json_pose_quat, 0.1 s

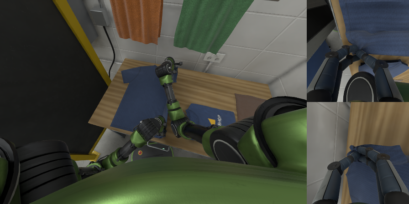R 667 -256 971, 36 -53 -77, -86 13 -49, 0, tips 0 -4 145, 12 8 146, -12 9 146. L 230 -95 888, -15 -28 -95, 89 -46 0, 0, tips 0 3 144, 12 -9 146, -12 1 143. Base. Head -8 62. Camera 97 -9 1550, 46 -6 -88, -14 -99 0
{"right": {"position": [0.667, -0.256, 0.971], "rotation": [0.015, 0.566, -0.750, 0.341], "gripper": 0.000, "thumb": [0.000, -0.004, 0.145], "index": [0.012, 0.008, 0.146], "middle": [-0.012, 0.009, 0.146]}, "left": {"position": [0.230, -0.095, 0.888], "rotation": [0.083, 0.844, 0.511, -0.139], "gripper": 0.000, "thumb": [0.000, 0.003, 0.144], "index": [0.012, -0.009, 0.146], "middle": [-0.012, 0.001, 0.143]}, "base": [0.000, 0.000, 0.000], "head": [-0.138, 1.081]}

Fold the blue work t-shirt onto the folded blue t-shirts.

{"right": {"position": [0.655, -0.288, 0.971], "rotation": [-0.011, 0.550, -0.767, 0.330], "thumb": [0.000, 0.027, 0.123], "index": [0.012, -0.018, 0.132], "middle": [-0.012, -0.017, 0.132]}, "left": {"position": [0.224, -0.109, 0.888], "rotation": [0.074, 0.851, 0.505, -0.123], "thumb": [0.000, -0.025, 0.123], "index": [0.012, 0.017, 0.132], "middle": [-0.012, 0.016, 0.134]}, "head": [-0.140, 1.080]}
